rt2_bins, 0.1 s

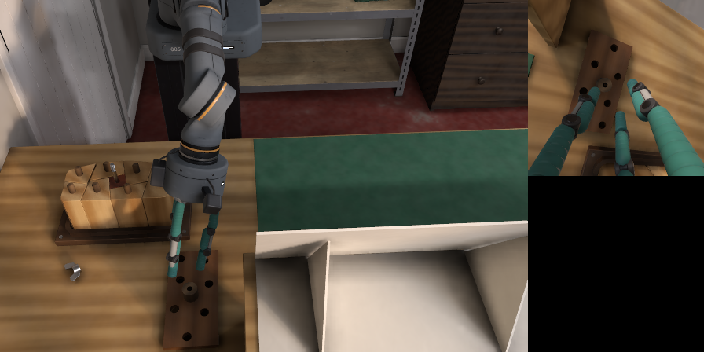R 798 30 944, 39 -21 -90, 80 -41 44, 49. Base. Camera 1332 154 1718, -69 3 -73, 4 100 -1

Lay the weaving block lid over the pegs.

0 130 130 124 128 128 128 158 128 128 128
